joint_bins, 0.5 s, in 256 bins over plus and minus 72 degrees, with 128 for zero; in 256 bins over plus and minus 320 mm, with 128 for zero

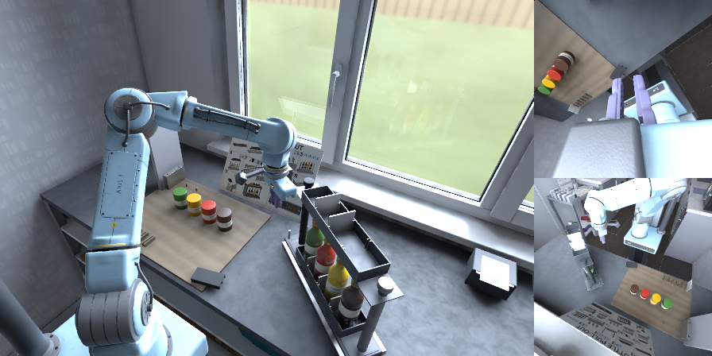R joints -40 45 -84 106 20 89 -54, 499 -101 332, 0 0 -100, -50 -86 0, 14. Torso joints 587. Base. Camera -81 -438 886, 69 43 -58, 54 -84 1

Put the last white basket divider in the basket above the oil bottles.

92 135 124 148 144 117 136 50 128 128 128 128
